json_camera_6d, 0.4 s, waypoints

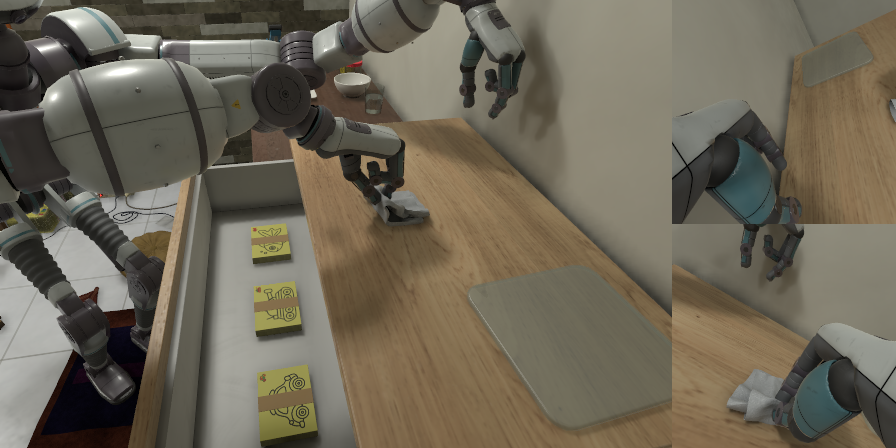R 77 -52 695, 24 71 66, 96 -26 -6, 0, tips 22 49 152, 25 68 154, 9 56 79. L 283 -233 780, 0 79 62, -57 -51 64, 22, tips 21 -28 153, 22 -88 155, 9 -54 93. Camera 1377, 1 -79 -62
{"right": {"position": [0.077, -0.052, 0.695], "rotation": [-0.127, -0.650, 0.749, 0.963, -0.262, -0.064], "gripper": 0.000, "thumb": [0.022, 0.049, 0.152], "index": [0.025, 0.068, 0.154], "middle": [0.009, 0.056, 0.079]}, "left": {"position": [0.283, -0.233, 0.780], "rotation": [-0.818, 0.353, -0.453, -0.575, -0.508, 0.642], "gripper": 0.022, "thumb": [0.021, -0.028, 0.153], "index": [0.022, -0.088, 0.155], "middle": [0.009, -0.054, 0.093]}}

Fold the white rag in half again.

{"right": {"position": [0.074, -0.049, 0.696], "rotation": [-0.125, -0.652, 0.748, 0.962, -0.264, -0.069], "gripper": 0.000, "thumb": [0.026, 0.081, 0.137], "index": [0.031, 0.035, 0.137], "middle": [0.009, 0.056, 0.079]}, "left": {"position": [0.283, -0.234, 0.780], "rotation": [-0.818, 0.353, -0.453, -0.575, -0.507, 0.642], "gripper": 0.022, "thumb": [0.021, -0.028, 0.153], "index": [0.022, -0.088, 0.155], "middle": [0.009, -0.054, 0.093]}}
